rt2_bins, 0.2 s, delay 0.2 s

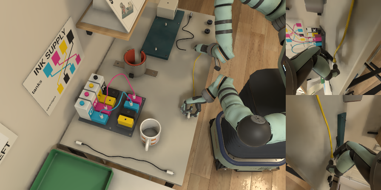R 440 -251 826, -24 -65 -72, 94 -35 0, 3, tips 15 25 91, 16 46 92, 6 36 55. L 542 127 816, 18 62 -76, -96 27 0, 3, tips 15 -28 90, 15 -49 92, 5 -38 52. Base. Camera 736 554 1739, 1 -50 -87, -100 -1 0

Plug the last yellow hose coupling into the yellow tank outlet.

0 129 128 155 144 121 115 249 128 128 128 128 128 128 128 127 129 119 119 146 109 133 129 255 128 129 129 127 127 129 128 128 129 128 128 128
